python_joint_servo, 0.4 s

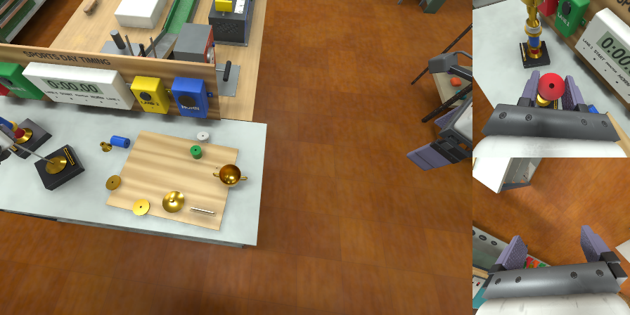R joints 95 67 -77 117 -81 100 3, 441 -329 1295, 6 6 -100, 75 -66 1, 94. L joints 74 92 -100 98 17 -43 -85, 453 709 1110, 62 58 -53, 68 -73 0, 40. Torso joints 498. Base. Camera 220 6 1625, 42 4 -91, 10 -99 0
right.servo_j([1.654, 1.171, -1.335, 2.051, -1.406, 1.746, 0.055])
right.gripper.move(0.094)
left.servo_j([1.289, 1.614, -1.747, 1.710, 0.298, -0.749, -1.485])
left.gripper.move(0.040)
torso.move(0.498)
base.move(0.000, 0.000, 0.000)

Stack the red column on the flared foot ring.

left.servo_j([1.273, 1.602, -1.758, 1.697, 0.269, -0.740, -1.447])
left.gripper.move(0.030)
